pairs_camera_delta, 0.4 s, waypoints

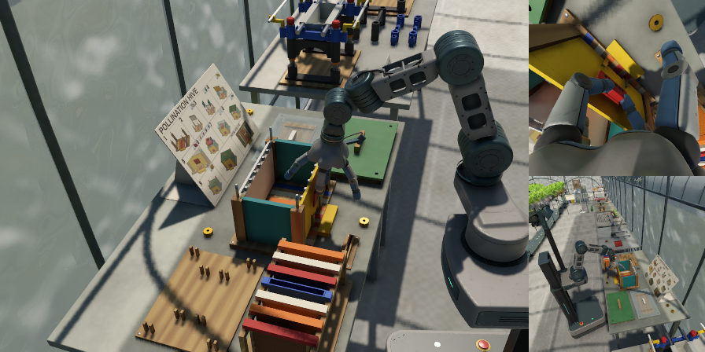R 160 25 1456, -7 75 66, -33 61 -72, 21, tips 0 -20 156, 98 0 156, 0 20 157, -99 0 156. Base. Camera 1061, -7 -78 -62

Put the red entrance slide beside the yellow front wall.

position x=+0 y=+14 z=+11 rotation rx=+0.2 ry=-0.3 rz=+0.3 grip=-15 thumb thumb_x=+0 thumb_y=+28 thumb_z=-16 index index_x=-1 index_y=+0 index_z=+0 middle middle_x=+0 middle_y=-41 middle_z=-32 ring ring_x=+0 ring_y=+0 ring_z=+0
